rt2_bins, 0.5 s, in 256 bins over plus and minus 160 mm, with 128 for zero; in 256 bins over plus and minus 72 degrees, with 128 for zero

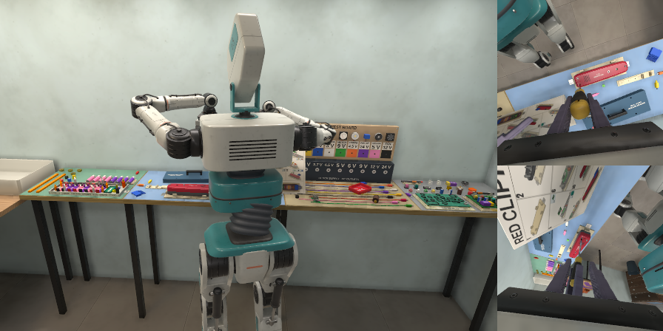R 389 -18 254, 0 68 -73, -100 0 0, 44. L 395 91 222, 0 0 -100, 43 90 0, 35. Base. Camera -1049 264 712, 91 -23 -35, -24 -97 2

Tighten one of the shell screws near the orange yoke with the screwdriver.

0 128 128 128 128 128 128 168 129 130 137 128 128 172 252 128 128 128
